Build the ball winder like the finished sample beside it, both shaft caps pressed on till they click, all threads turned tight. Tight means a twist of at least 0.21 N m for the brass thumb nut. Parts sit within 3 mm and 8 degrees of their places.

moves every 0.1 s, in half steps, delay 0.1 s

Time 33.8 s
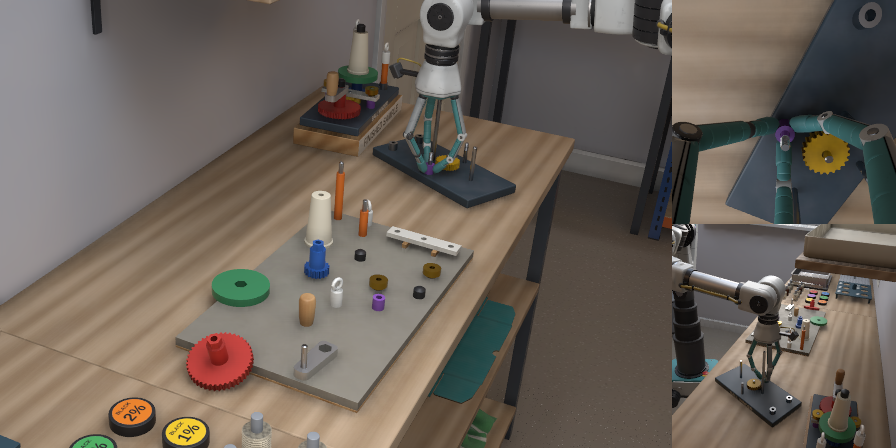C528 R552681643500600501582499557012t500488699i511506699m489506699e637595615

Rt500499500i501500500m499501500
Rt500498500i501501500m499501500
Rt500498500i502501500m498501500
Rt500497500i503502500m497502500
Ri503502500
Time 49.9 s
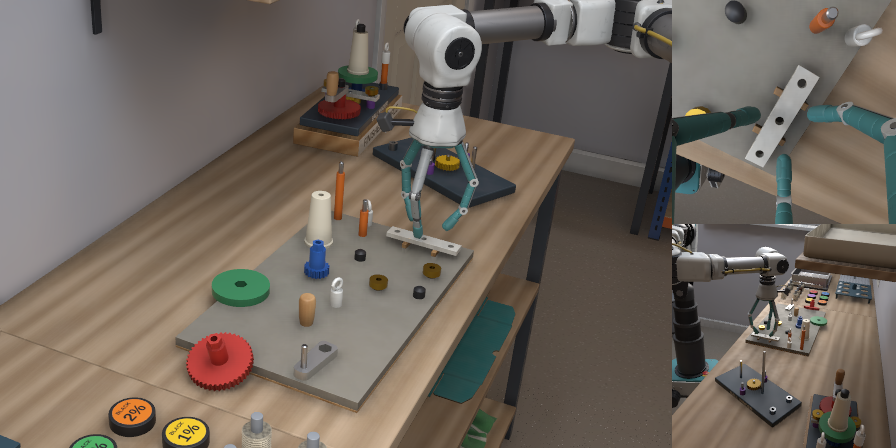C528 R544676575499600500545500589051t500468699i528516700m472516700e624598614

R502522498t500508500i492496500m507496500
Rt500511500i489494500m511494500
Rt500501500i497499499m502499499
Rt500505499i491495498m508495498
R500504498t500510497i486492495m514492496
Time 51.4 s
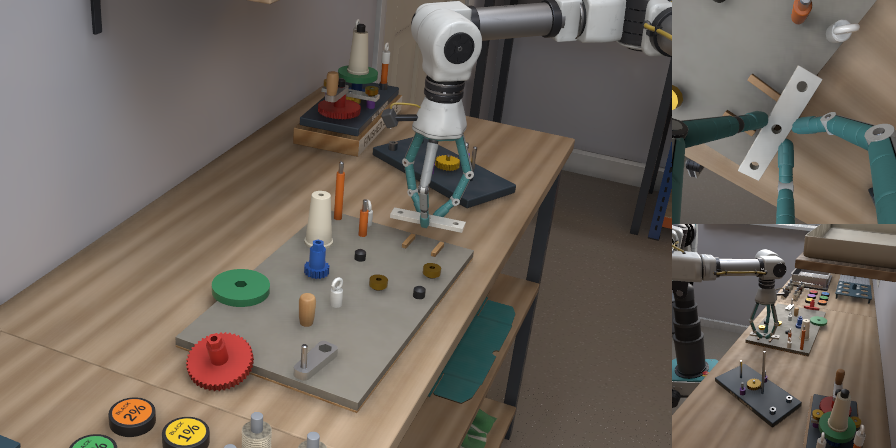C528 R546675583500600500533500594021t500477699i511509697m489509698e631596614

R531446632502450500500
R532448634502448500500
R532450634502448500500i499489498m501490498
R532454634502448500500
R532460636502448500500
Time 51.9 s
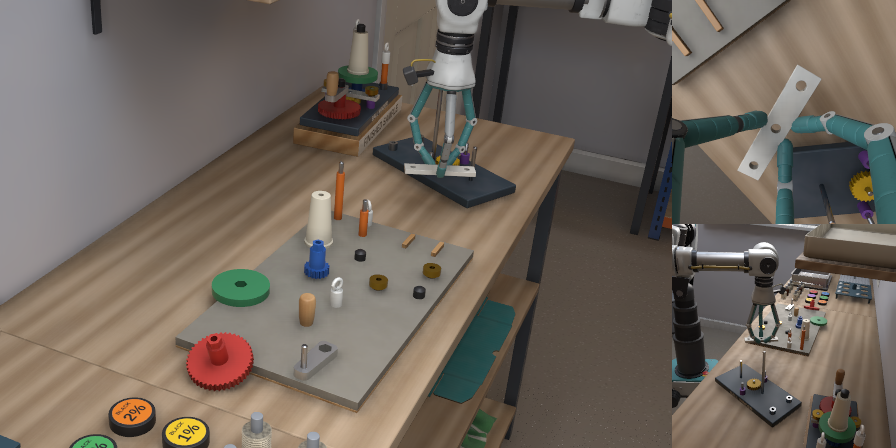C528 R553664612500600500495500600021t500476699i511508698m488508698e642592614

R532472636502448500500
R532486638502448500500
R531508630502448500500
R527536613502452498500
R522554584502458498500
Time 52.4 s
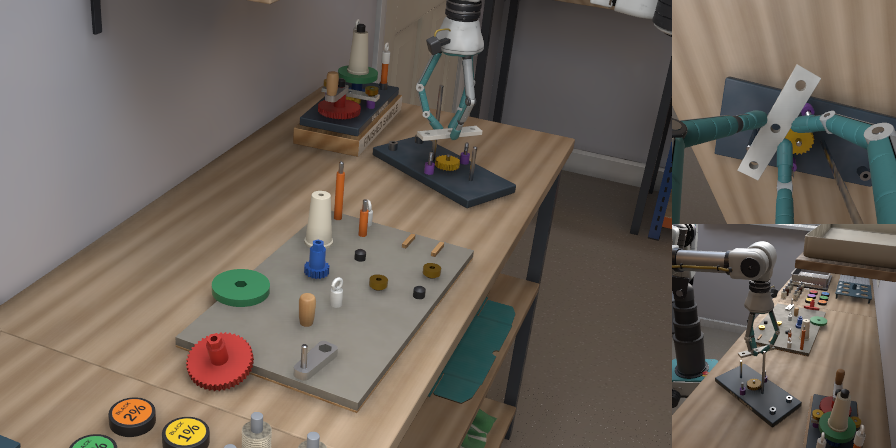C528 R558659637499600499464500593022t500476699i512507698m488508698e645591614

R513562550502466500500
R508550526502474500500
R505530509
hold
hold
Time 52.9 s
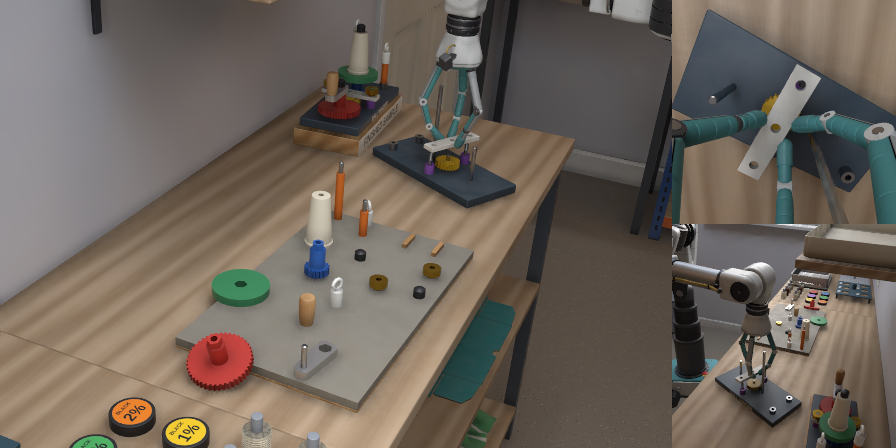C528 R561670652500600500441500581022t500476699i512507698m488508698e643592614

hold
hold
R500498498
R496500501497502495500
R493504503495502493500
R494508501
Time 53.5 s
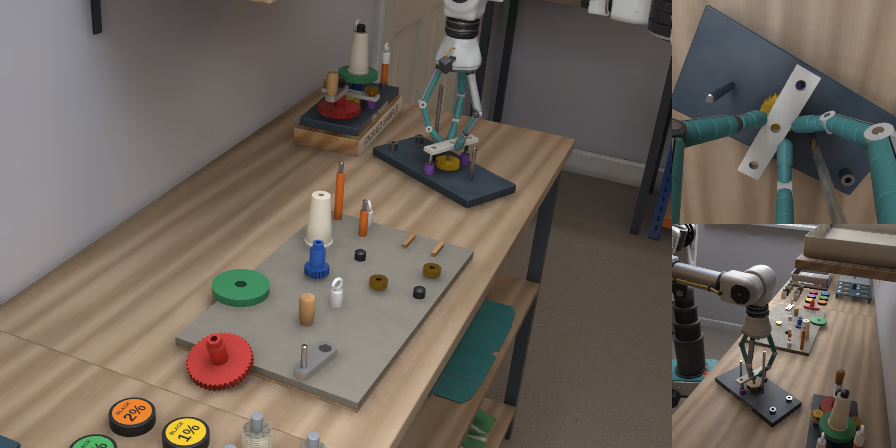C528 R561671652501600499441501580022t500476699i512507698m488508698e643592614

R496510497
R502510498
R503510496
R500510498
R501510496
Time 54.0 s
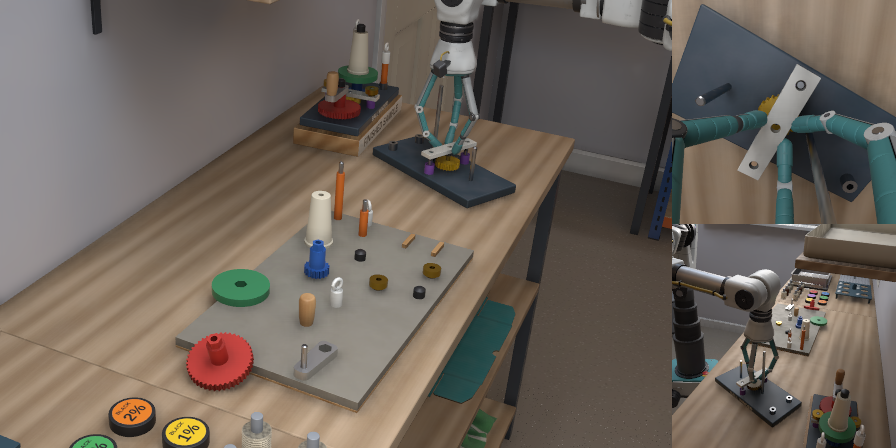C528 R560674652503600498441504581022t500476699i512507698m488508698e639594615

R501510496
R503510496
R503510496
R502510498
R500510498
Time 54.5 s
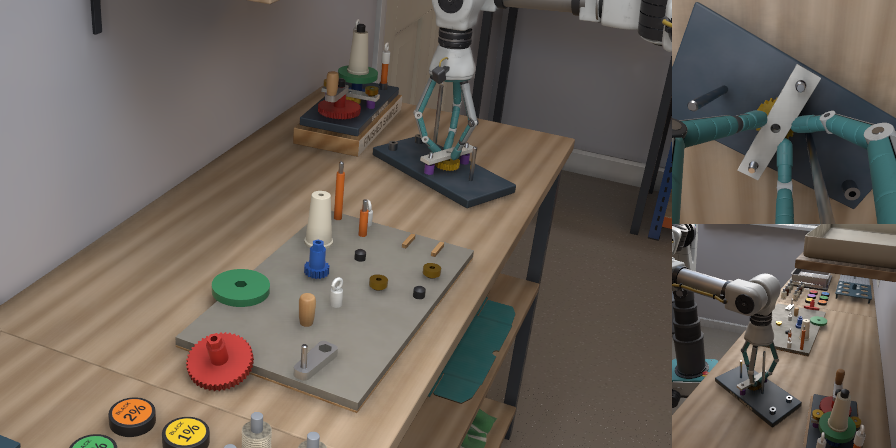C528 R560676652503600498441504581022t500476699i512507698m488508698e639594615

R500510498
hold
hold
R503500496t500515496i500490498m500490498
hold
hold
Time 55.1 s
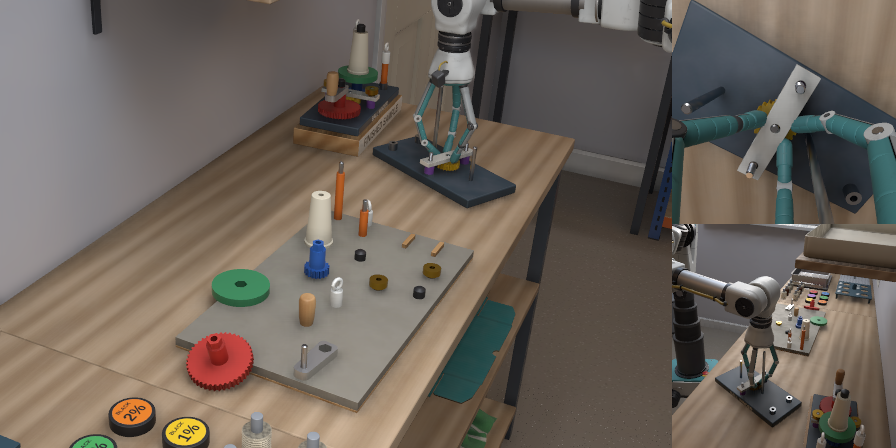C528 R560678652503600498441504581021t500476699i511507697m488508698e639595615

Rt500512497i499494499m501494499
R502498498t500505499i500497500m500497500
Rt500499500i501500500m499500500
R502492498m499500500
R503476496t500498500i502500500m498501500
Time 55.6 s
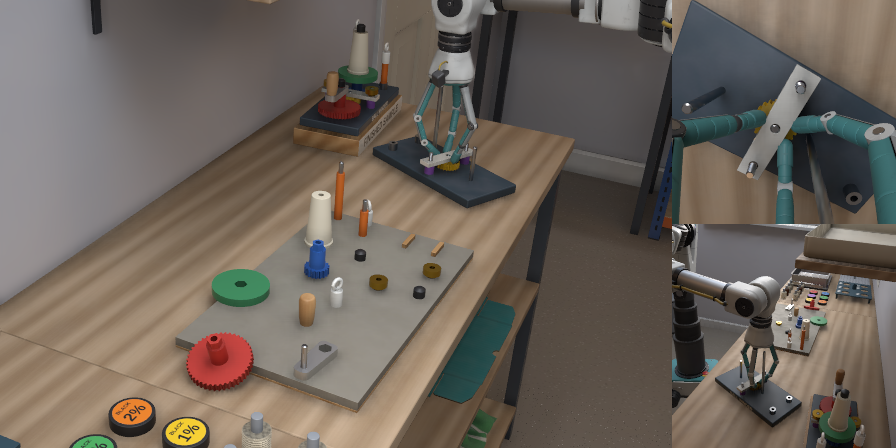C528 R560678652503600498441504581024t500474699i512508697m488508698e639595615

R503454496t500498500i503501500m497501500
R501434494t500495500i507503500m493503500
R498424490500502500500t500494500i511506501m489505501
R492436462500506500500t500497500i510505501m490505501
R482454433500512500500t500503501i504502502m497501502
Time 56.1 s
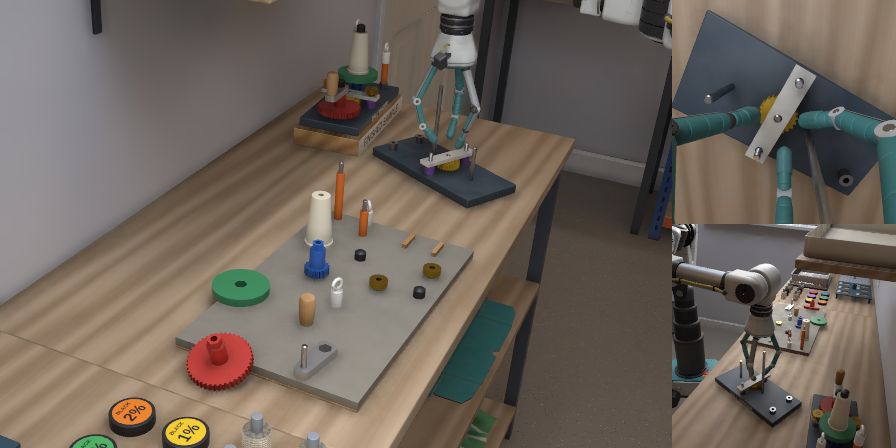C528 R560670652503600498441504581038t500468699i519511698m481512698e640593615

R473474399500516500500t500504500
R464486379500520500500t500505500
R459496366500522500500t500504499i496497499m505497499
R458500360500522500500t500508498i490494497m510494497
R459504358500522502500t500501500i501500500m499501500
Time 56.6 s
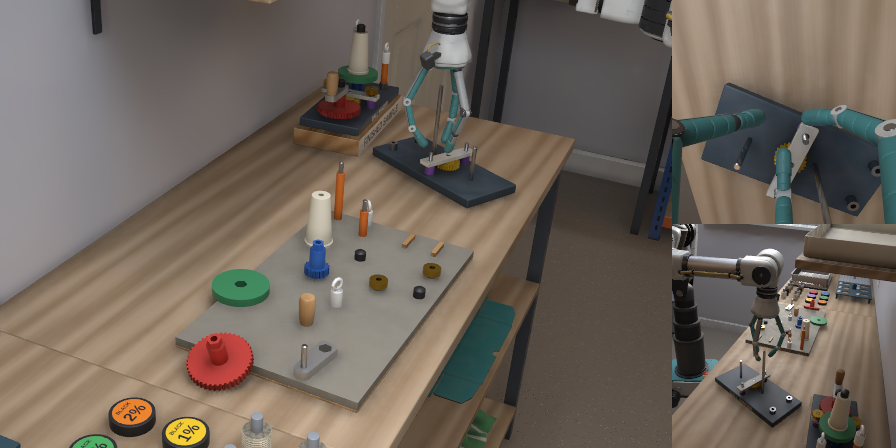C528 R553664631503600498452503587036t500474699i521512699m480512699e640593615

R459504358500522502500t500498501i504502501
R460506361500522502500
R458508360500522502500
R458510360500522500500
R458510360500522500500e436518496
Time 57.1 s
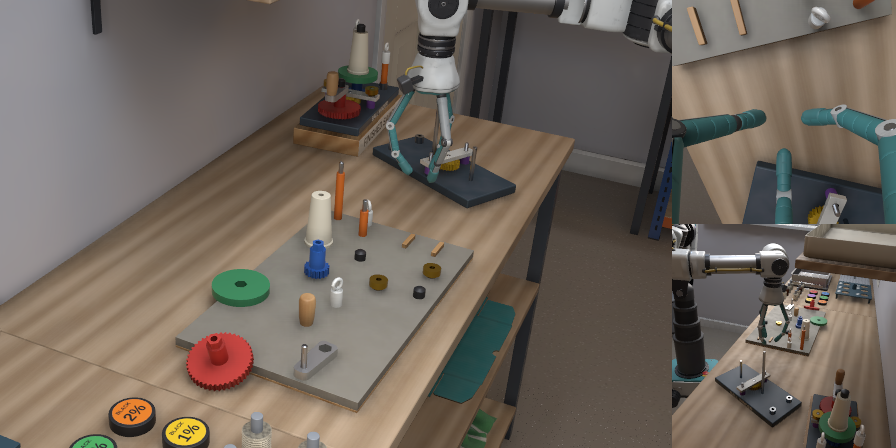C528 R545666603501600499465502594039t500474699i522513699m478513700e633596615

R460510361500522500500e427522491
R458508360500522502500e423522488
R460510361500522502500e418526483
R458510360502522502500
R458510360502522502500
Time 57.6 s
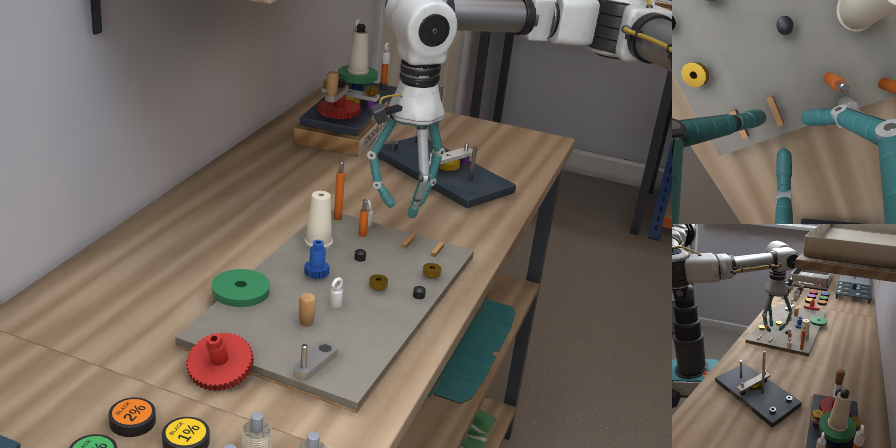C528 R536669576501600499480501598039t500474699i522513699m478513700e618600613

R458510360502522500500
R460510364500522500500
R463508371500522500500
R470506392500518502500
R478504418500514502500
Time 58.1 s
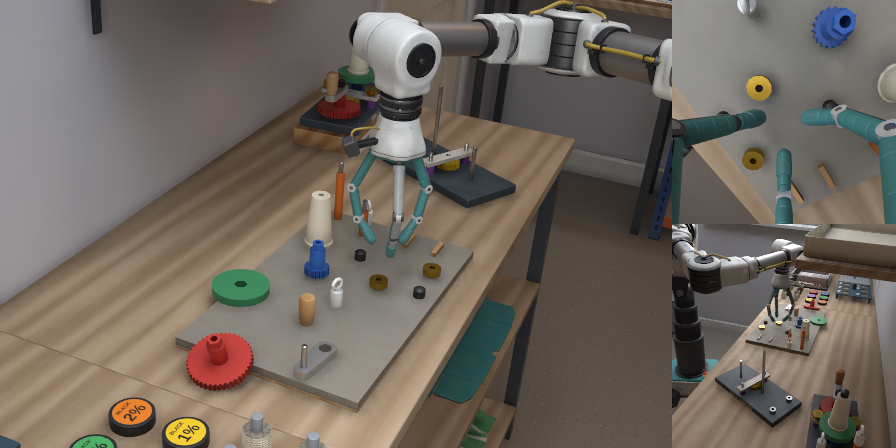C528 R528671552501600500494500600039t500474699i522513699m478513700e597607606

R487502450
R494500473
hold
hold
hold
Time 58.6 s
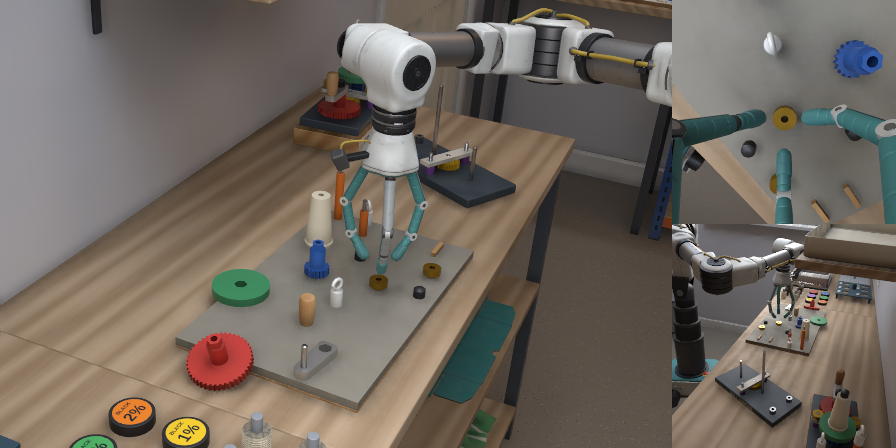C528 R525672541500600500500500600039t500474699i522513699m478513700e589609601

hold
R502508500
R504520501
R504534501
R502544498
R502544498
R500536498t500503500i498499500m503498500
